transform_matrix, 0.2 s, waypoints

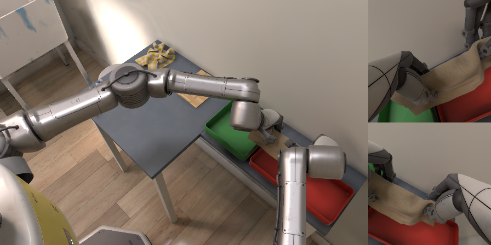R 820 -229 156, -2 17 -99, 99 17 1, 0, tips 18 48 132, 24 64 136, 7 63 135, -11 58 132. L 799 -104 127, 5 -16 -99, -98 -17 -2, 18, tips 16 -33 134, 25 -67 136, 6 -66 135, -11 -67 132. Base. Camera 320 -367 968, 28 49 -83, 81 -58 -7
right matrix: -0.166 0.986 -0.023 0.820 0.971 0.167 0.170 -0.229 0.171 0.006 -0.985 0.156; gripper: 0.000; thumb: 0.018 0.048 0.132; index: 0.024 0.064 0.136; middle: 0.007 0.063 0.135; ring: -0.011 0.058 0.132
left matrix: 0.168 -0.985 0.049 0.799 -0.971 -0.174 -0.163 -0.104 0.169 -0.020 -0.985 0.127; gripper: 0.018; thumb: 0.016 -0.033 0.134; index: 0.025 -0.067 0.136; middle: 0.006 -0.066 0.135; ring: -0.011 -0.067 0.132
base: 0.000 0.000 0.000

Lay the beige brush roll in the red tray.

right thumb: 0.019 0.062 0.125; index: 0.023 0.051 0.131; middle: 0.006 0.057 0.132
left gripper: 0.003; thumb: 0.016 -0.036 0.134; index: 0.025 -0.064 0.135; middle: 0.006 -0.065 0.135; ring: -0.011 -0.067 0.131
base: 0.002 -0.007 -0.005
